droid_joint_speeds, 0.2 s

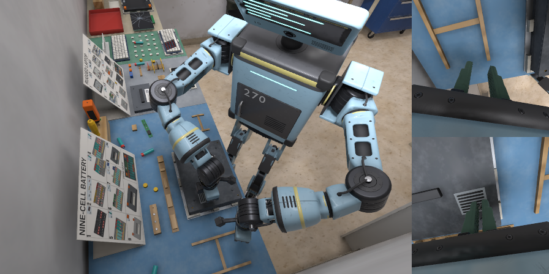R joints 94 14 -107 87 -97 71 -65, 450 -31 89, 1 -1 -100, 64 77 0, 8. L joints 102 24 -115 84 94 -65 -8, 502 142 102, -1 -1 -100, -91 -41 1, 30. Torso joints 503. Base. Camera 781 131 988, -51 -29 -81, -55 84 5

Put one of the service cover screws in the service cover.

[-0.05, -0.46, 0.01, 0.22, -0.14, 0.09, 0.71, 1.00, -0.06, 0.18, 0.06, -0.30, 0.09, -0.04, 0.11, 0.73, 0.000, 0.000, 0.000, 0.00]
